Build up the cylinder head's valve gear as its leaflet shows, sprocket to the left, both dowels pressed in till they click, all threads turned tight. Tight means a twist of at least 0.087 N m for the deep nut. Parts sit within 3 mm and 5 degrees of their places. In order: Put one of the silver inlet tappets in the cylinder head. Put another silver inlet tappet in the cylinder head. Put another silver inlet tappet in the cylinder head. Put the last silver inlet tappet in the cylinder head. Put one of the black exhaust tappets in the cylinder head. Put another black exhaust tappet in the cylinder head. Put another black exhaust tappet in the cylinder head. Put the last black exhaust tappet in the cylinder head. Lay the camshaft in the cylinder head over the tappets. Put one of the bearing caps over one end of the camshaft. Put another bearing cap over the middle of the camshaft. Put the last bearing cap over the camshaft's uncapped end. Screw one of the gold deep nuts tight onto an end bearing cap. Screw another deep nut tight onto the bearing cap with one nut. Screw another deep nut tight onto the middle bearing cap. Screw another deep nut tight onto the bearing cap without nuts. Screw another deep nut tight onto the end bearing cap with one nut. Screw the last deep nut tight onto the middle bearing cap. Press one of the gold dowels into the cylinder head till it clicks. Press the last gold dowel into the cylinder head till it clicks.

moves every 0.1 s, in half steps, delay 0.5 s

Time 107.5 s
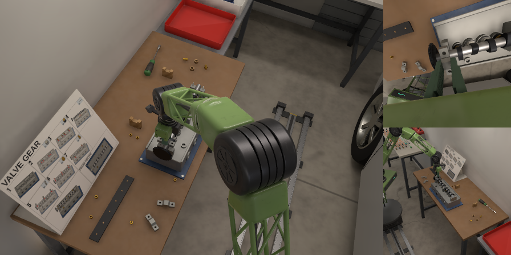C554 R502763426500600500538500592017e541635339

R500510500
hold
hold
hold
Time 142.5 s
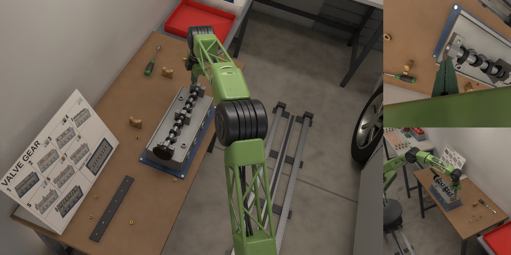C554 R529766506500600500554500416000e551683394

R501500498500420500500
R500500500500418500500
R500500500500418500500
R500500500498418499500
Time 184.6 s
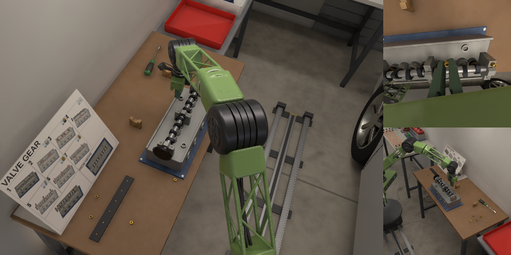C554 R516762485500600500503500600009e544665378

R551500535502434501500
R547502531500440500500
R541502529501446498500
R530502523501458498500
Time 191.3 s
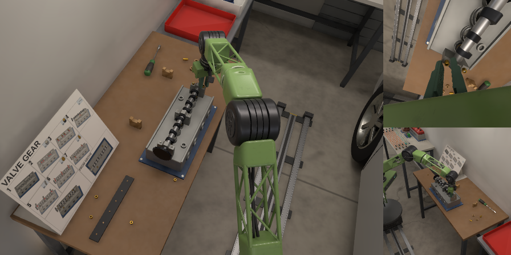C554 R539767501500600500407500464017e557676390

R500500500500418500500
R500500500500418500500
R500502500500418500500
R500500500500418500500
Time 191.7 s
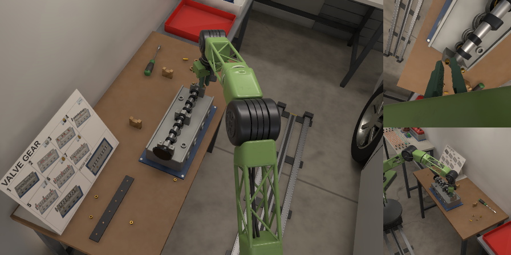C554 R539766501500600500419500442017e557676390

R500500500500418500500
R500500500500418500500
R500500500500418500500
R500500500500418500500
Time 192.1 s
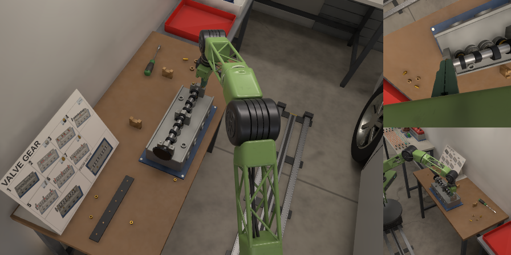C554 R539766501500600500468500405000e557676390

R500502500500418500500
R500502500500418500500
R500500500500418500500
R500500500500420500500
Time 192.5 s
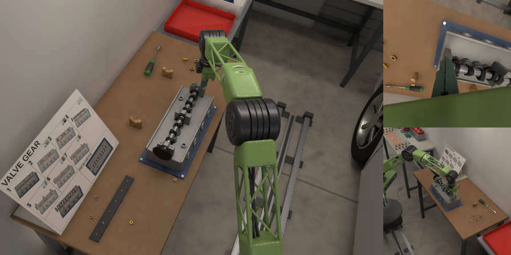C554 R539766501500600500529500404000e557676390

R500500500500420500500
R500500500500418500500
R500500500500418500500
R500500500500418500500
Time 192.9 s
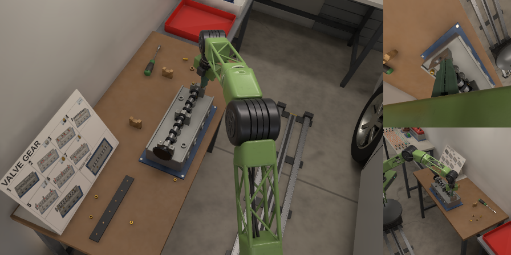C554 R539766501500600500579500439000e557676390

R500502500500418500500
R500500500500418500500
R500500500500418500500
R500500500500418500500
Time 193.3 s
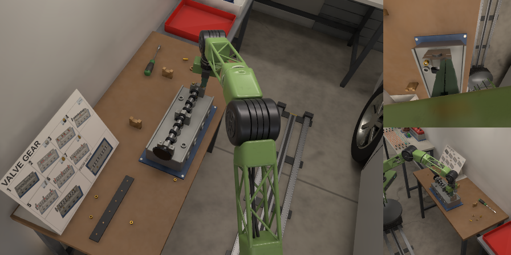C554 R539766501500600500600500496000e557676390

R500500500500418500500
R500500500500418500500
R500500500500418500500
R500502500500418500500
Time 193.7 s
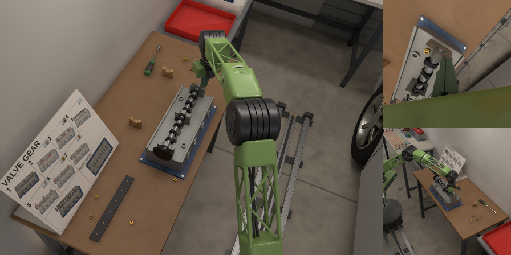C554 R539766501500600500584500555000e557676390

R500502500500418500500
R500500500500418500500
R500500500500420500500
R500500500500420500500
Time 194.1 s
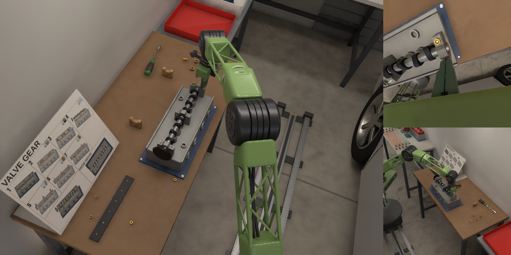C554 R539766501500600500536500593000e557676390

R499500502500418500500
R500500500500418500500
R500502500500418500500
R500500500500418500500
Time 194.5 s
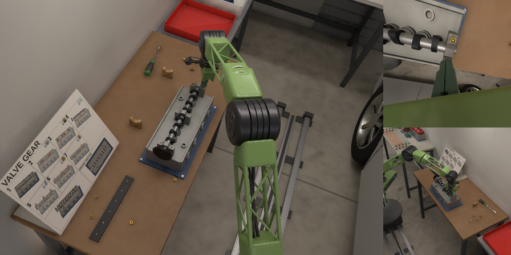C554 R539767501500600500468500595000e557676390

R500500500500418500500
R500500500502418501500
R500502500502428501500
R500506500500460500500
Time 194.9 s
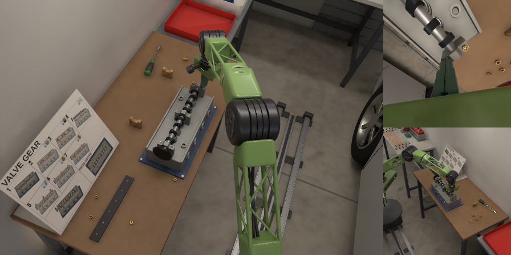C554 R539767501500600500424500565000e557676391

R500510500500498500500
R500508500500540500500
R500508500500570500500
R500508500500582500500
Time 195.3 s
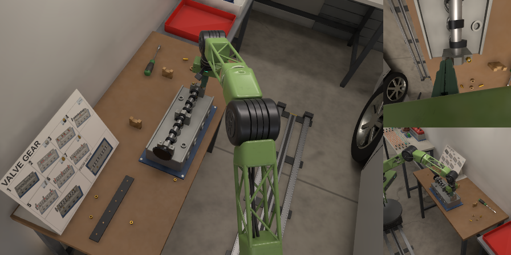C554 R539767501500600500401500511000e557676390

R500510500500584500500
R500510500498584499500
R500510500497584500500
R500510500500584500500
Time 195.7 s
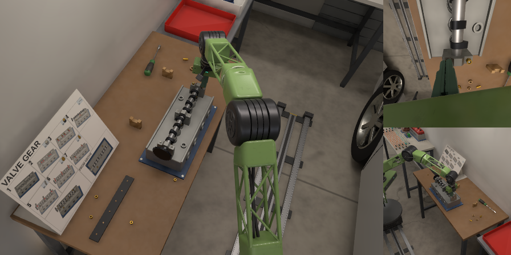C554 R539767501500600500405500532000e557676390

R500512500500584500500
R499512502500584500500
R500512500499584502500
R499512502500584500500
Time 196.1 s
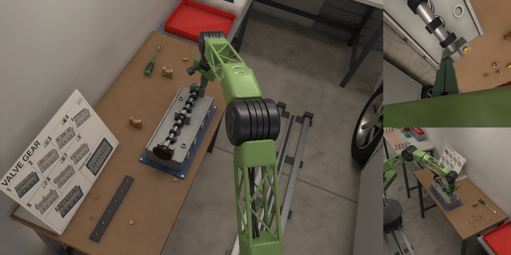C554 R539767501500600500442500581000e557676391

R500514500500584500500
R499514502500584500500
R500514500499586502500
R499514502497586500500
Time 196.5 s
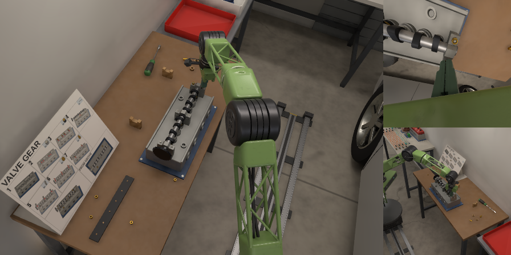C554 R539767501500600500499500600000e557676390

R502514501498584499500
R500514503500584500500
R500514503500584500500
R499514502500584500500
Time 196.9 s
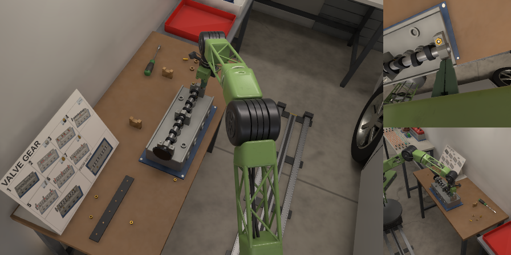C554 R539767501500600501558500582000e557676390

R500514503500584500500
R502514501500584500500
R502514501500584500500
R502514501500584500500
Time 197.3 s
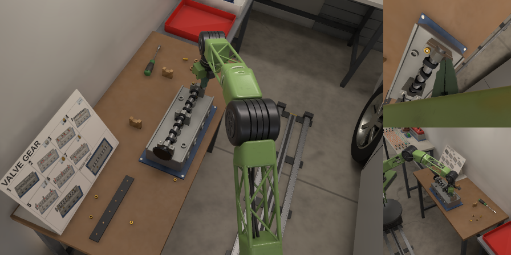C554 R539767501500600500594500533000e557676391

R502514501500584500500
R502514501500584500500
R502514501500584500500
R502514501499584502500
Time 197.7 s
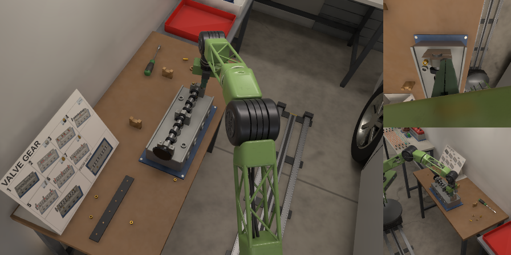C554 R539767501500600500596500472000e557676390

R502514501499584502500
R502514501498586499500
R502514501498586499500
R502514501500584500500
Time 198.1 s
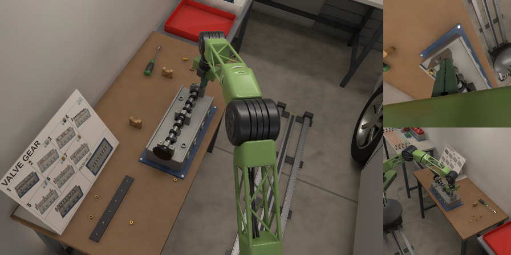C554 R539767501500600501562500422000e557676390

R502514501500584500500
R502514501498584499500
R500514500498584499500
R500514500500584500500
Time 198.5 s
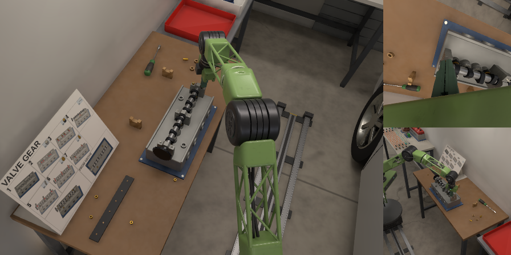C554 R539767501500600500504500400000e557676391

R502514501500584500500
R502514501500584500500
R500514500500568500500
R500514500500536500500
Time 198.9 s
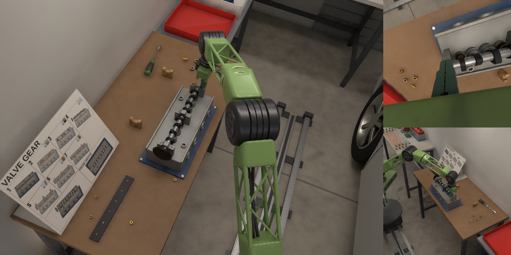C554 R539767501500600500446500416000e557677391

R500514500498512499500
hold
hold
R500504500
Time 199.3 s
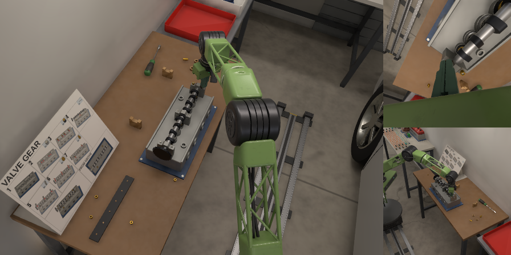C554 R539767501500600501409500459000e557676390

R500498500499496502500
R500496500500468500500
R500496500500436500500
R500498500500420500500
R502500501500418500500
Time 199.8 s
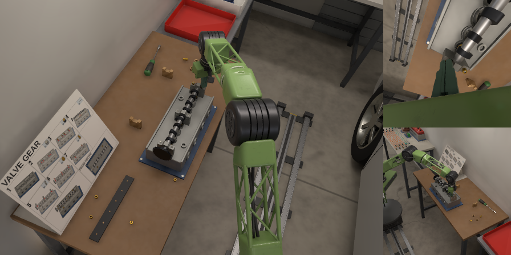C554 R539767501500600500407500463000e557676390

R500500500500418500500
R500502500500418500500
R500500500500418500500
R500500500500418500500
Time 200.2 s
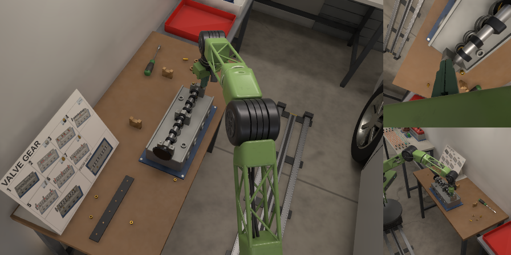C554 R539767501500600500424500435000e557676390

R500500500500418500500
R500500500500418500500
R500500500500418500500
R500500500500420500500
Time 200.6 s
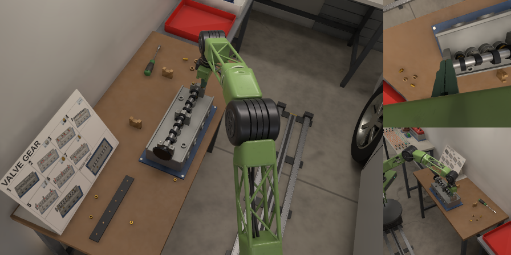C554 R539767501500600500475500403000e557676390

R500500500500420500500
R500500500500418500500
R500500500500418500500
R500502500500418500500
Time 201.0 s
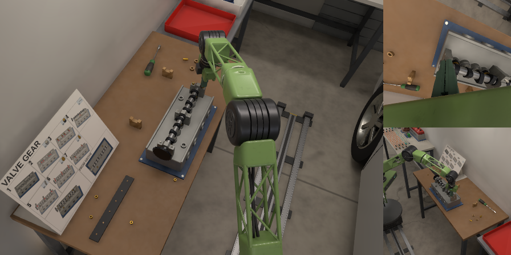C554 R539767501500600500537500407000e557676390

R500500500500418500500
R500500500500418500500
R500500500500418500500
R500500500500418500500
